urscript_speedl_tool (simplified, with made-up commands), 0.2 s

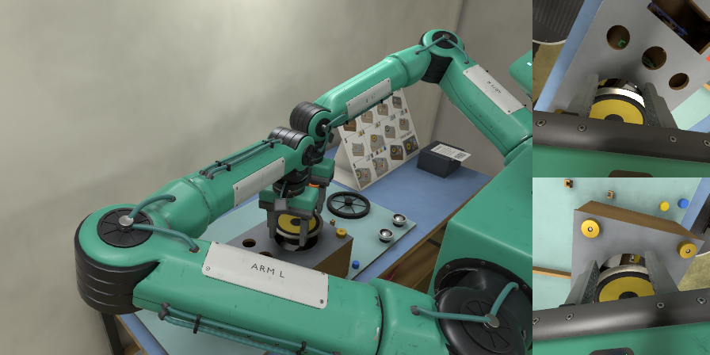R 94 535 770, -1 100 -3, 92 0 -39, 58. L 46 535 656, 2 100 3, -93 0 37, 56. Base. Camera 716, 0 51 86, 100 0 0

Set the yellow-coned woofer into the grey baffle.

right: speedl(in_tool([0.009, -0.004, 0.083, 0.00, 0.00, 0.00]), a=5)
right: rq_move(125)
left: speedl(in_tool([0.000, 0.003, 0.088, 0.01, 0.01, -0.02]), a=5)
left: rq_move(125)
set_base([0.000, 0.000, 0.00])
